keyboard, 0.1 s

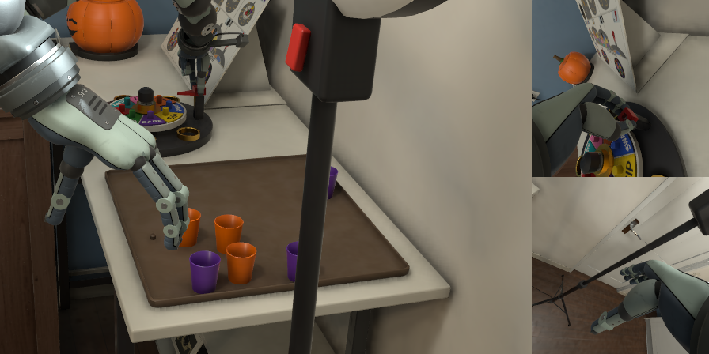R -100 351 620, 0 100 0, 100 0 -10, 81, tips 13 -10 103, 18 89 104, 3 90 105, -11 90 102. L -96 623 1658, 6 100 2, 24 1 -97, 14, tips 13 -25 104, 19 -52 105, 5 -51 105, -9 -36 47. Base. Camera 707, 3 44 90, 100 -6 0

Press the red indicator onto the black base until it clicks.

R> s1 L> f2 s1 x14 thumb 0 0 -1 index 1 1 0
